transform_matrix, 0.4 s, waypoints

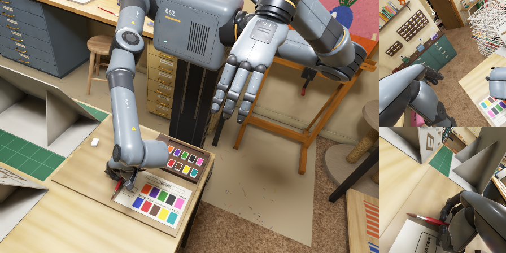R 574 31 10, -1 1 -100, -12 -99 -1, 0, tips 17 33 107, 25 54 108, 6 44 72, -13 40 64. L 538 280 454, 0 0 -100, -100 0 0, 96, tips 17 13 122, 29 -106 123, 6 -107 125, -18 -107 121. Camera 949 338 742, -68 -21 -70, -42 90 14
right matrix: 0.993 -0.121 -0.007 0.574 -0.121 -0.993 0.013 0.031 -0.008 -0.012 -1.000 0.010; gripper: 0.000; thumb: 0.017 0.033 0.107; index: 0.025 0.054 0.108; middle: 0.006 0.044 0.072; ring: -0.013 0.040 0.064
left matrix: 0.001 -1.000 -0.001 0.538 -1.000 -0.001 -0.001 0.280 0.001 0.001 -1.000 0.454; gripper: 0.096; thumb: 0.017 0.013 0.122; index: 0.029 -0.106 0.123; middle: 0.006 -0.107 0.125; ring: -0.018 -0.107 0.121

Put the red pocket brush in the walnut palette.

right matrix: 0.997 0.073 0.010 0.545 0.073 -0.997 -0.001 0.045 0.010 0.002 -1.000 0.044; thumb: 0.018 0.037 0.106; index: 0.025 0.050 0.107; middle: 0.006 0.044 0.067; ring: -0.013 0.040 0.059
left matrix: 0.001 -1.000 -0.001 0.538 -1.000 -0.001 -0.001 0.279 0.001 0.001 -1.000 0.453
